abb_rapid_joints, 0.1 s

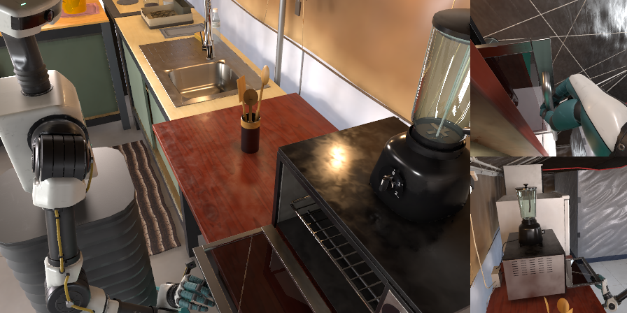R joints -18 15 67 -127 -103 163, 269 -394 16, 62 -75 24, -35 1 94, 0, tips 18 40 123, 21 49 124, 5 56 125, -13 52 121, -28 49 109. Torso joints 410. Camera 95 -921 886, 31 72 -62, 92 -40 0
MoveAbsJ [-18.4,15.1,67.0,-127.1,-102.9,162.6], vmax, fine, tool0;
g_MoveTo 0.0;
Set_thumb [17.7,39.8,122.7];
Set_index [20.8,48.5,124.4];
Set_middle [4.8,56.2,124.9];
Set_ring [-13.0,51.8,120.9];
Set_little [-28.1,49.5,109.4];
Set_torso [410.2];

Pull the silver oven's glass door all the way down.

MoveAbsJ [-19.2,14.9,67.6,-126.9,-102.4,162.7], vmax, fine, tool0;
Set_thumb [16.7,49.8,118.7];
Set_index [19.8,43.5,122.4];
Set_middle [4.8,52.2,122.9];
Set_ring [-12.0,49.8,119.9];
Set_little [-28.0,49.4,109.4];
